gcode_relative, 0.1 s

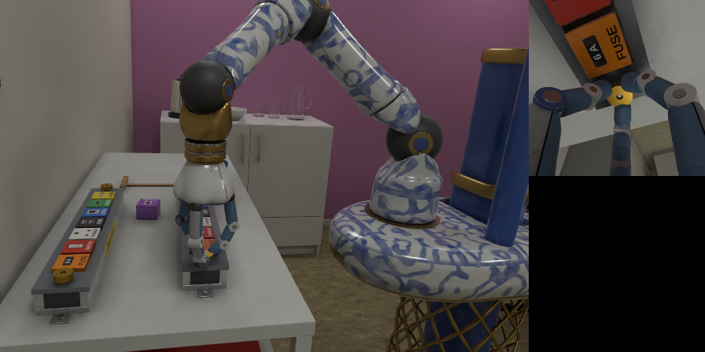R 518 149 918, 0 -1 -100, -57 82 0, 17, tips 0 -14 145, 18 2 146, -11 14 146. Base. Camera 601 730 1214, -28 -92 -28, -96 27 6

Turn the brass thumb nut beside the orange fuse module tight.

G91 G1 X-0.1 Y-0.3 Z-0.1 A0.0 B0.0 C-0.9 S19.9
M100 (index) -1.0 1.1 -1.0
M100 (middle) -0.1 -0.1 -1.0
